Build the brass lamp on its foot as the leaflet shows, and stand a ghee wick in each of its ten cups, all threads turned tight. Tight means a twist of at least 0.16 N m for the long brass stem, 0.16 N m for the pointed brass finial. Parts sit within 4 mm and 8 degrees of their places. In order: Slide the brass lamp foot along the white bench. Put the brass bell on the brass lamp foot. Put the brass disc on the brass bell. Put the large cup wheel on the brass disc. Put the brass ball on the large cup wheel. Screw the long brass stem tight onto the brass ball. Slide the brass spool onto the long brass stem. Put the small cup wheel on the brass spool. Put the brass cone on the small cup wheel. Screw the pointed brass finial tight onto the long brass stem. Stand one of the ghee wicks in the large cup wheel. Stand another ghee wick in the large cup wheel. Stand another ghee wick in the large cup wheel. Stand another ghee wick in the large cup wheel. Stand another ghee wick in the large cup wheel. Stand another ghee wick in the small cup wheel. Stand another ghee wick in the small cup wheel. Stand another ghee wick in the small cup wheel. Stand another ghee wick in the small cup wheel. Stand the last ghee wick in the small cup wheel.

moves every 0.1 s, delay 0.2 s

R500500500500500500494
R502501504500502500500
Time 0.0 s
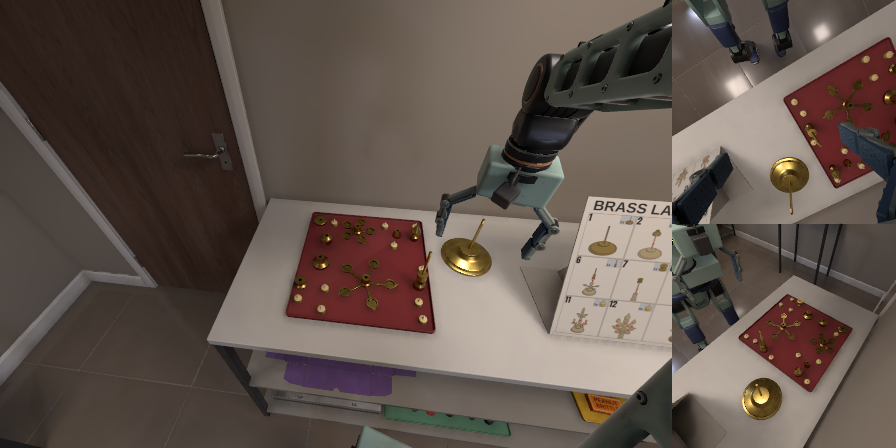C544 R573598340500600500408500540138e547500261

R506504510501505500479
R513508520502510499500
R519511530504515498474
R524514538504518497500
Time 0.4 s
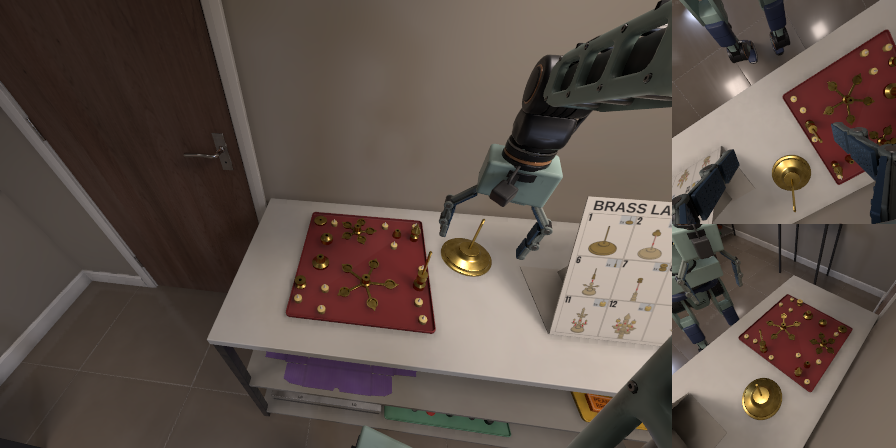C544 R576599344501600502412500547117e548501265

R527516543504520497470
R528517544505522496500
R529517545505522495472
R528517544504522495500
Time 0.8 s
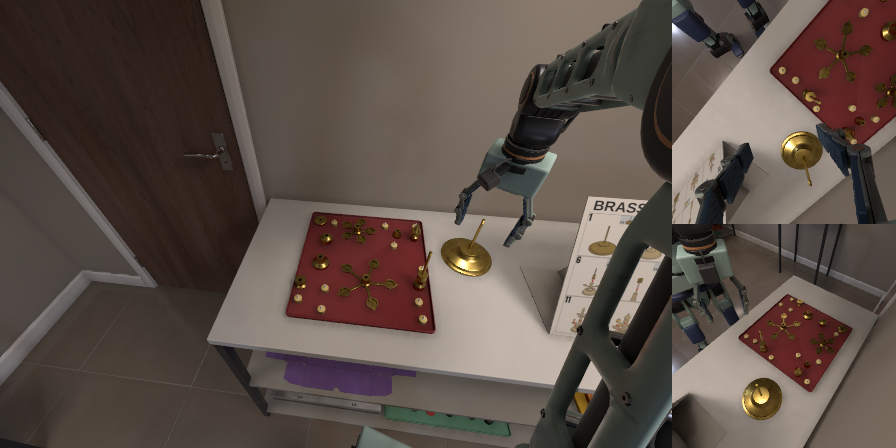C544 R587606362506600506430500571081e550507282

R528518544504522495471
R527519544504522495500
R527520543504522494475
R526522540503521494500
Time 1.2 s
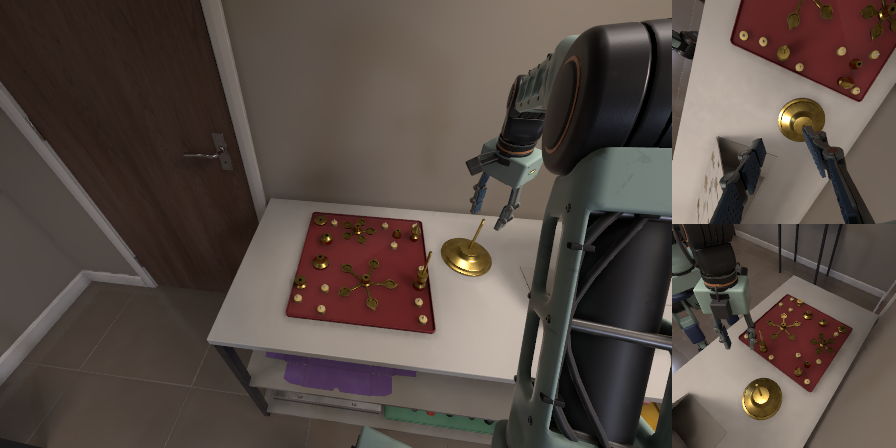C544 R600614381515599506457501590046e552520301

R522524535503519495486
R516522525502514496500
R508517513502509497500
R503510505501505498500
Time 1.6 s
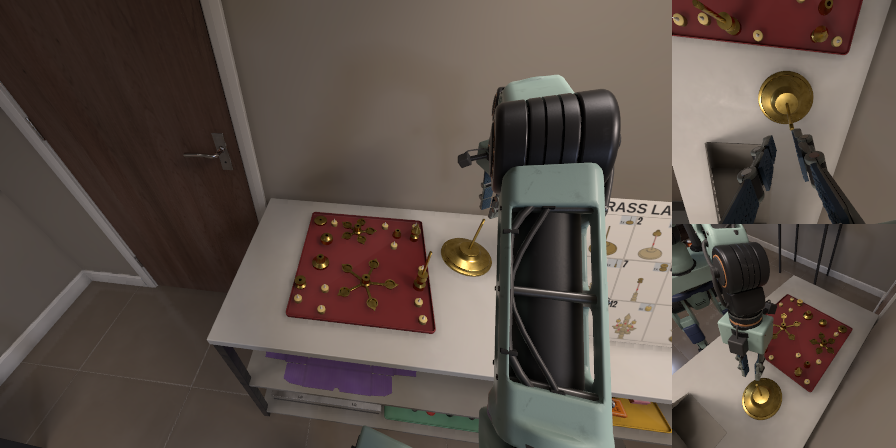C544 R609624395523597503483501599026e554537316

R501505502501503499500
hold
hold
hold
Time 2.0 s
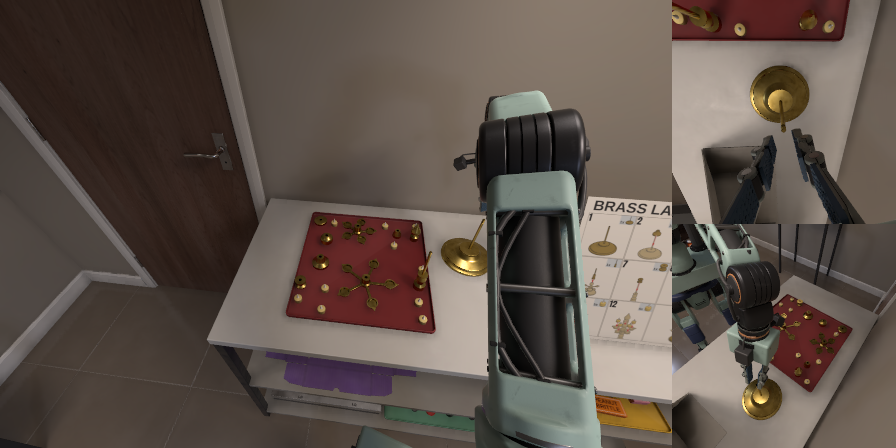C544 R610627396525597503489500599026e554539318

hold
R500502500
R500509500
R501518501
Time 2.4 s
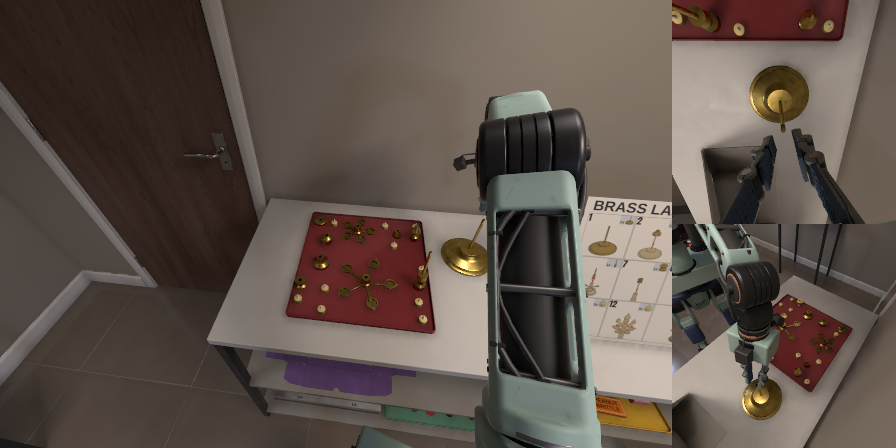C544 R610627397525597503489500599026e554539318

R501527501
R501532500
R500534500500500499500
R500533500
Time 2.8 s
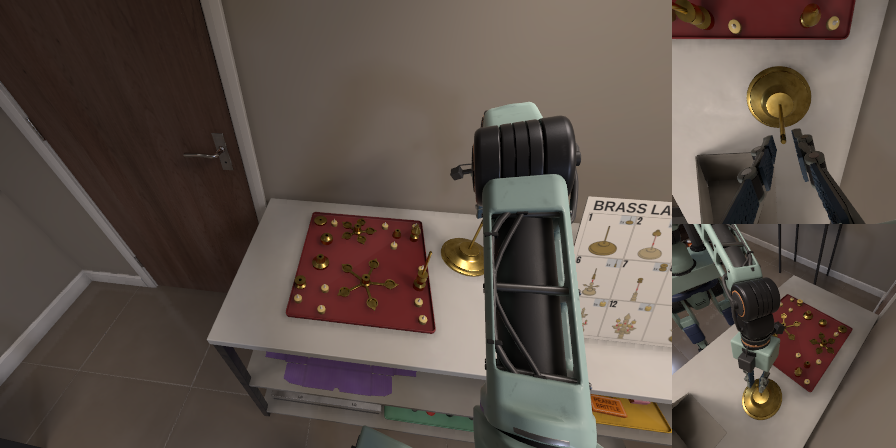C544 R611637397525597503489500599026e555543321

R500531500
R500527500
R500526500
R500524500
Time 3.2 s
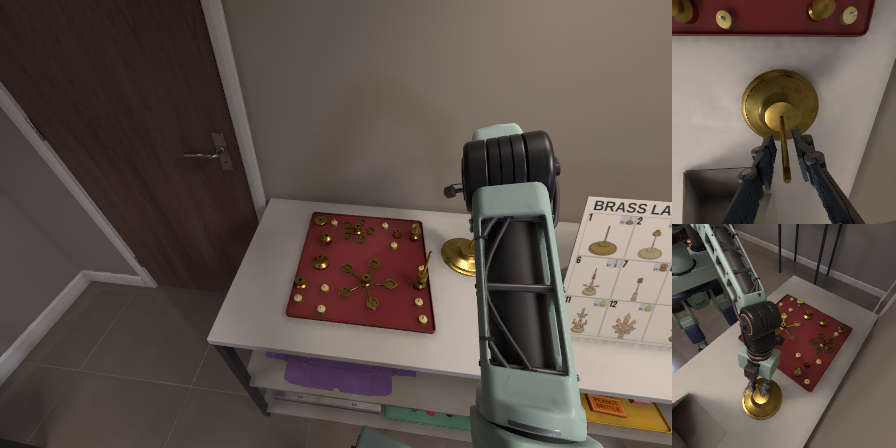C544 R611651397526596503489500599026e555549324

R501522500
R500518500
R500511501
hold
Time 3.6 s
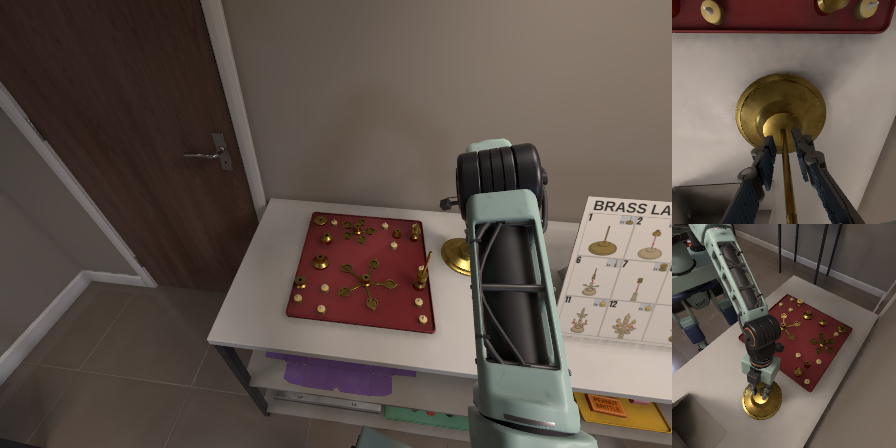C544 R611661397526596503489500599026e555554326

hold
R500500500500500500474
hold
R500500500
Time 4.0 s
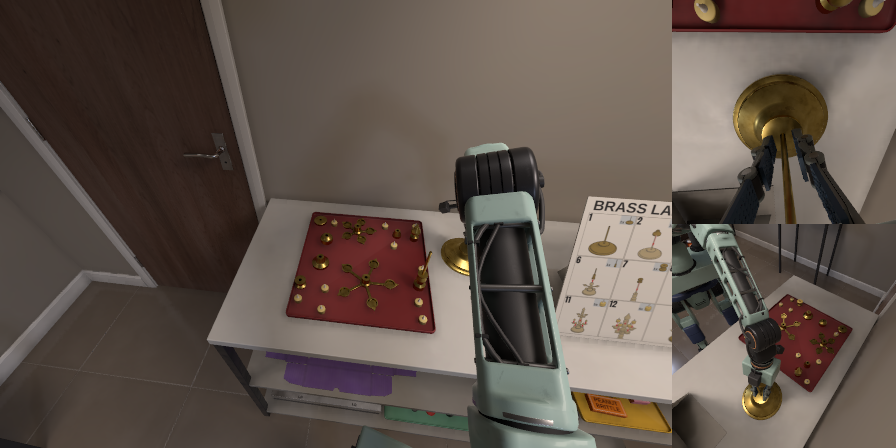C544 R611662397526596503489500599025e555555326

hold
hold
hold
hold
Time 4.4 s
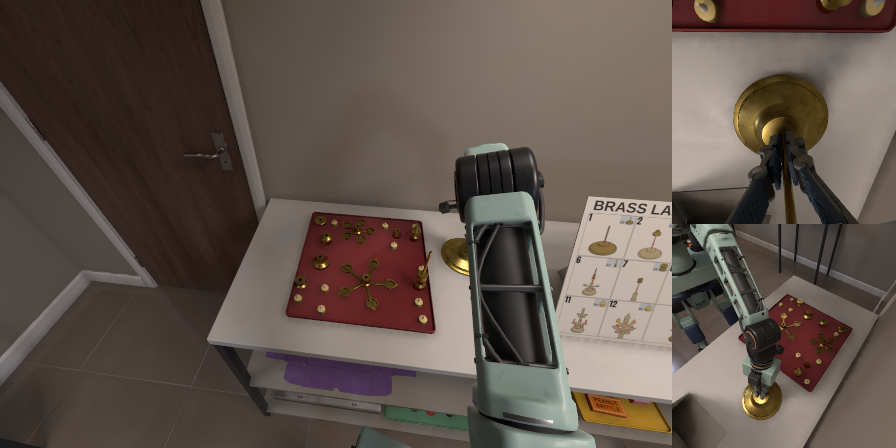C544 R611662397526596503489500599007e555555326

hold
R500497500
R500495499
R499495495
R498495489
R497495480
R497495473
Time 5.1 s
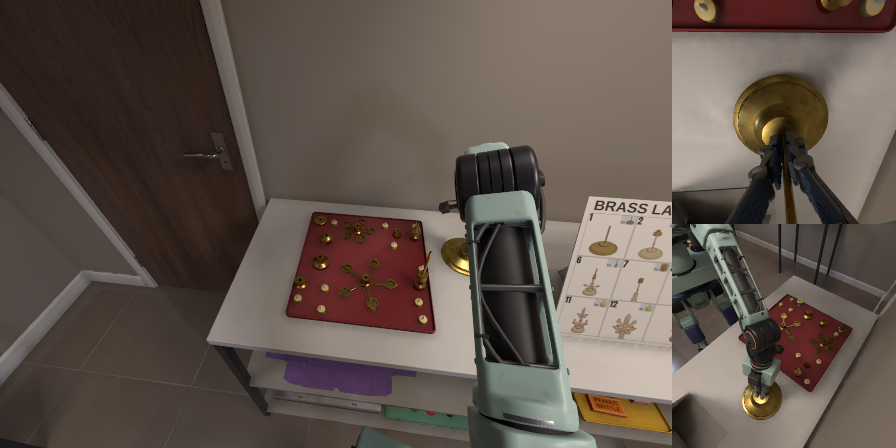C544 R611662396526596503489500599007e554553325

R497495469
R497495469500500500500
R497495468
R497495468
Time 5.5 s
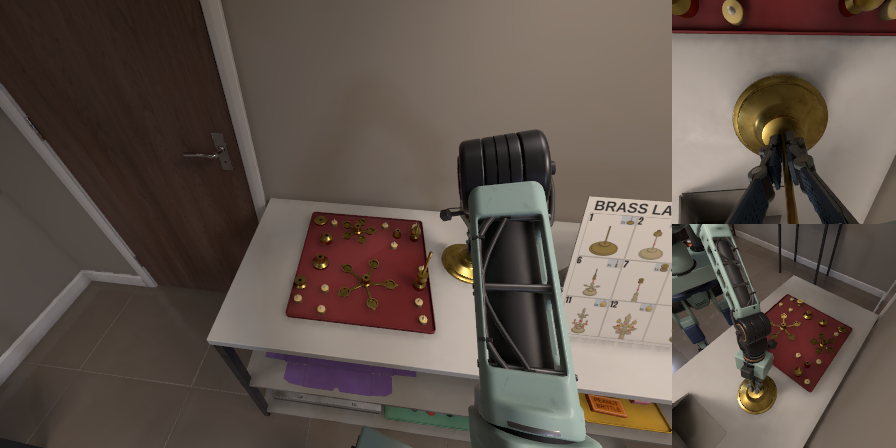C544 R609662386526596504488499599007e552544321

R498495470
R497495468
R498495470
R497495468
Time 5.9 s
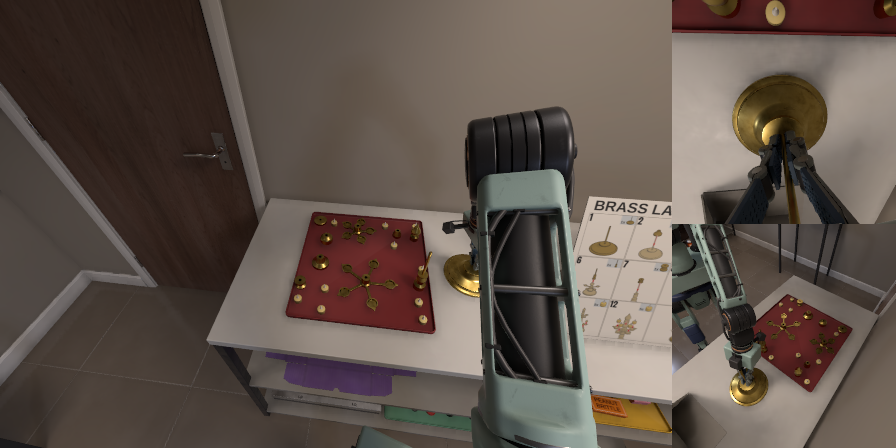C544 R607662375526596505488498599007e550536316

R497495470
R497495470
R498495478
R499495483
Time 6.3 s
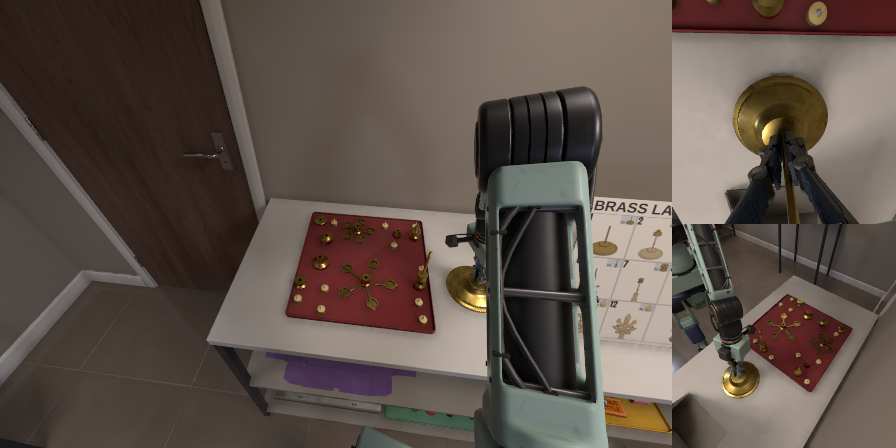C544 R605662364526597504488499599007e549531312

R499497490
R500499495499501500524
hold
R500500497
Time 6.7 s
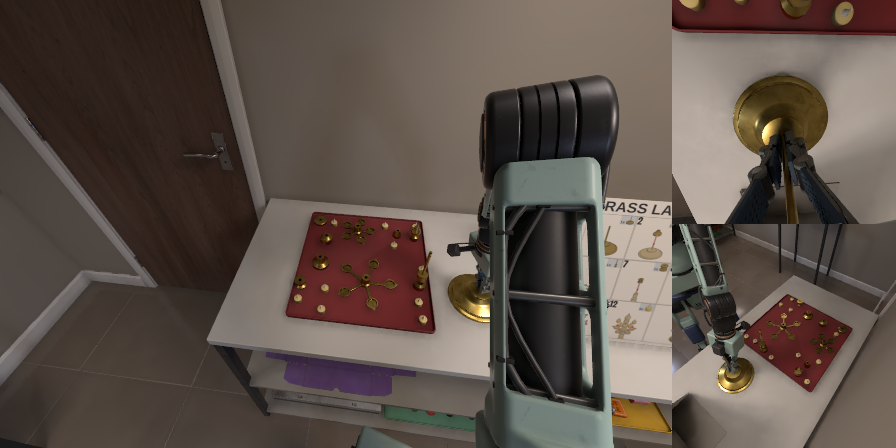C544 R605662359526597504488499599007e549530311

R500501499500500500500
hold
hold
hold
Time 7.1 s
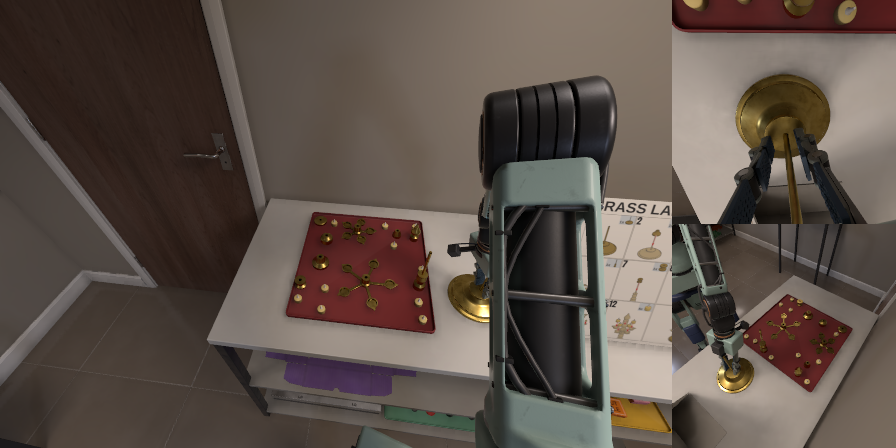C544 R605662358526597503489500599032e549530311

hold
R500492500
R500481500500499500503
R499469501500496500500
R499461500500492499503
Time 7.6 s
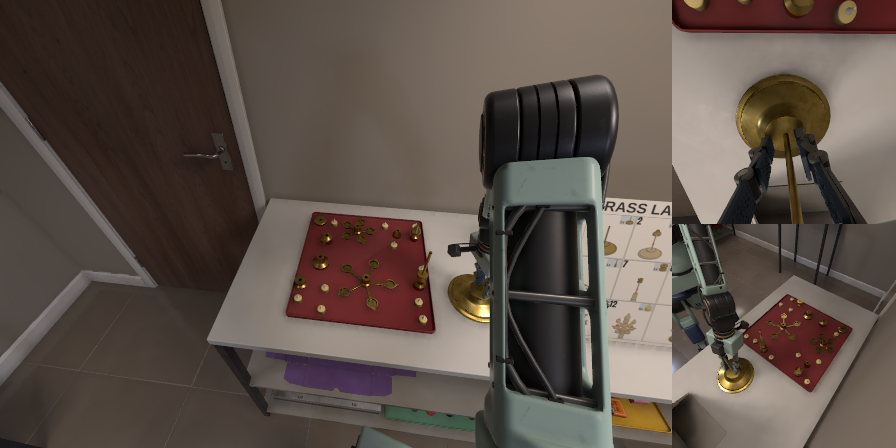C544 R605660358526597503489500599032e549527309

R499453501500488499500
R498446501500486499503
R496444503500486500500
R492447504500486500500
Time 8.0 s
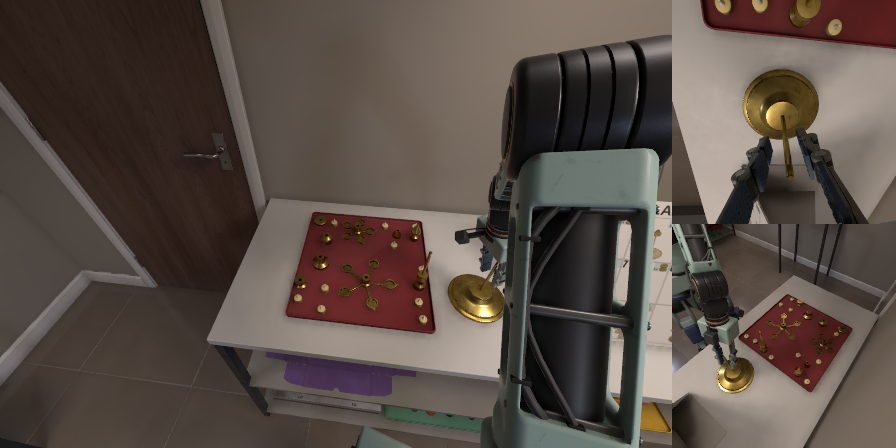C544 R604641359526596507475499597038e548516296

R488453507500487499500
R482461509500489499504
R476477512499490499500
R470493514500490499503
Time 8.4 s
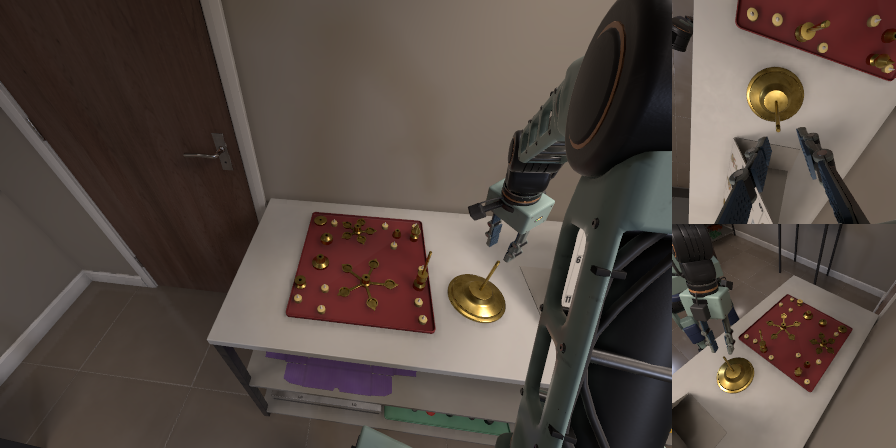C544 R600619361525596513456499590041e547508284

R461506515500489500500
R453512515500487500503
R449516514500486499500
R449517514501486499503
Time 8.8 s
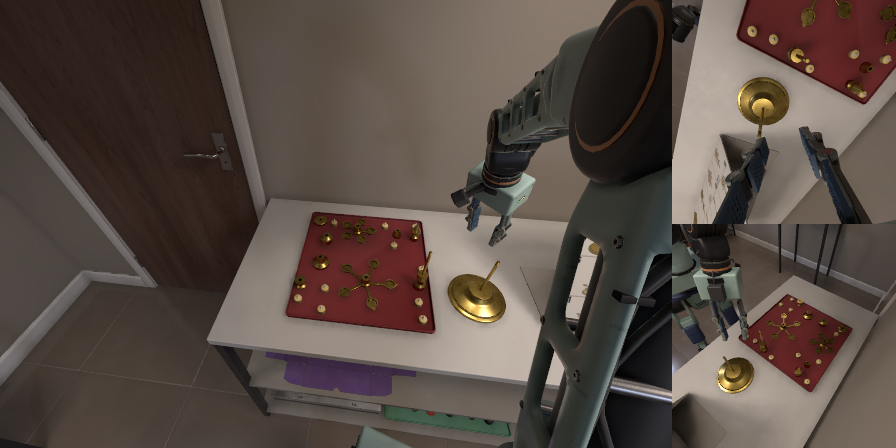C544 R583618368523596518439500579050e543508283

R449517513501486500500
R448518512501486500503
R448519512501486500500
R449519512501486500503
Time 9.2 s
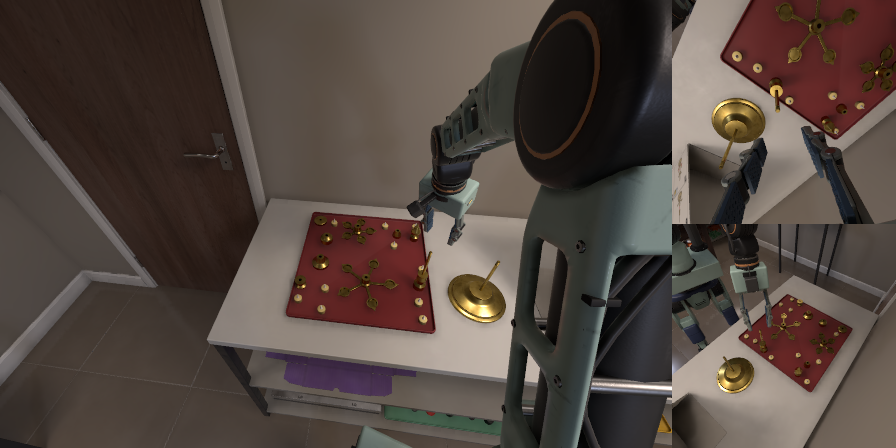C544 R563624374521595523426500567054e537510286

R449519512501486500500
R449519512501486500503
R448520511501485501500
R450520511501486501503
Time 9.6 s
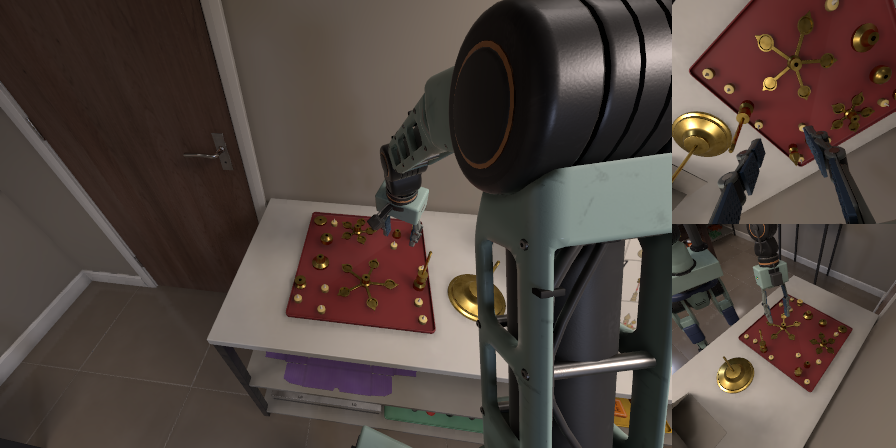C544 R541633379516595527413500550060e530514291

R451520511501486500500
R450522511501486500500
R449524511501485500500
R452524511501486500505
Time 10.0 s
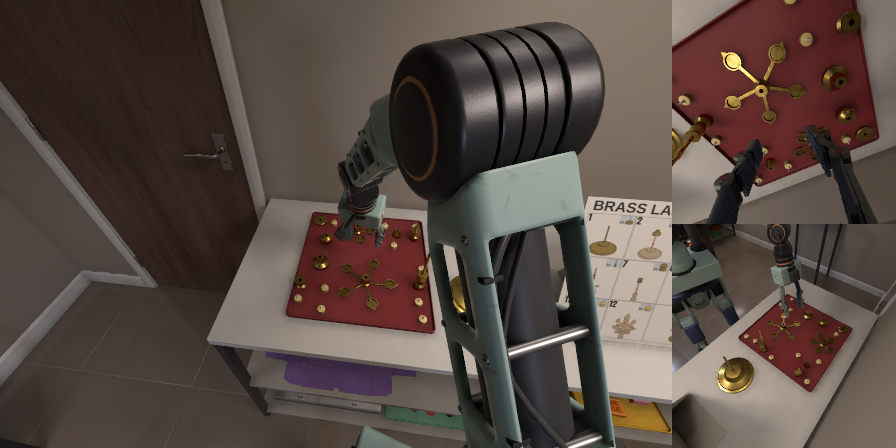C544 R519642385510595531405500530065e522520298

R457525510501487501500
R462525508501488501500
R475521505501491501500
R487514503501495501500
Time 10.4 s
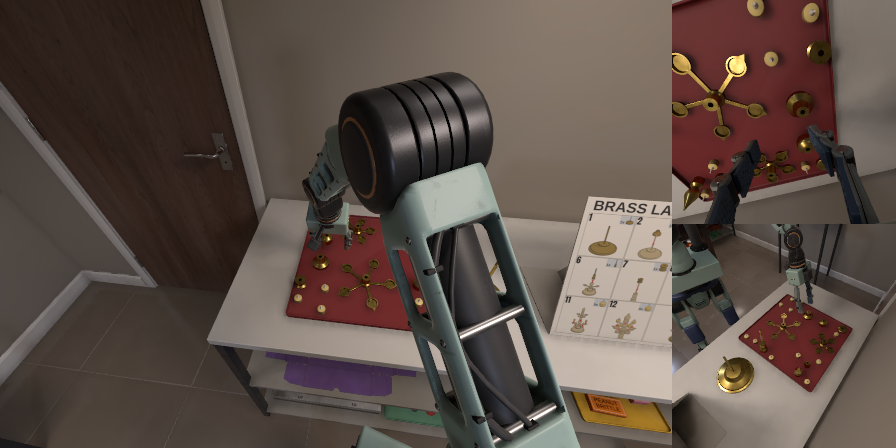C544 R499653390504594533400500510070e515530305

R496508501501497500500
R498504501
hold
hold
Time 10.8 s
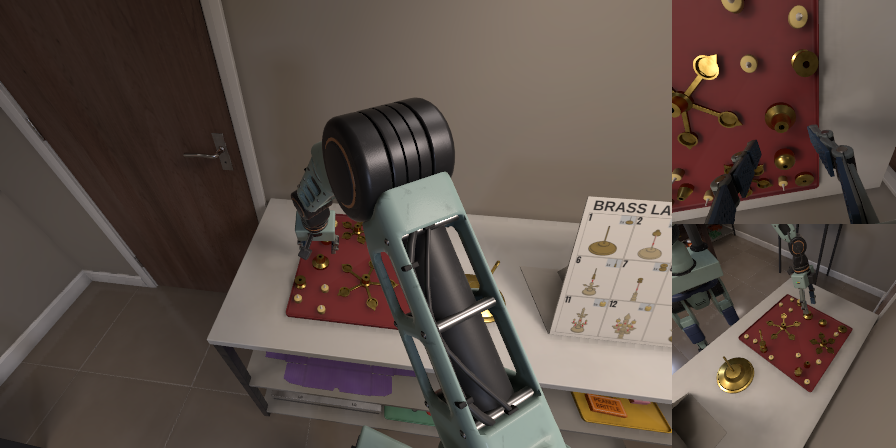C544 R493658391501594534400500502070e514533307

hold
hold
R501507500
R501515500
